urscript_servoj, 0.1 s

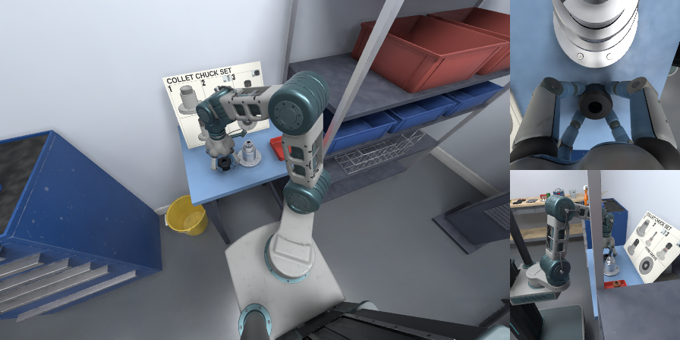R joints 38 -73 11 110 0 59 -101, 477 98 24, 0 0 -100, -72 70 0, 54, tips 0 -36 158, 37 0 158, 0 37 158, -36 0 158. Torso joints 490. Camera 8 137 602, 54 -21 -81, -36 -93 0
servoj([0.6663, -1.2770, 0.1915, 1.9211, 0.0016, 1.0269, -1.7583])
rq_move(169)
set_thumb([0.000, -0.036, 0.158])
set_index([0.037, 0.000, 0.158])
set_middle([0.000, 0.037, 0.158])
set_ring([-0.036, 0.000, 0.158])
set_torso([0.490])

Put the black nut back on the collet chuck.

servoj([0.6580, -1.2682, 0.1608, 1.8972, 0.0021, 1.0811, -1.7594])
rq_move(199)
set_thumb([0.000, -0.009, 0.144])
set_index([-0.004, 0.000, 0.135])
set_middle([0.000, -0.005, 0.135])
set_ring([0.005, 0.000, 0.135])
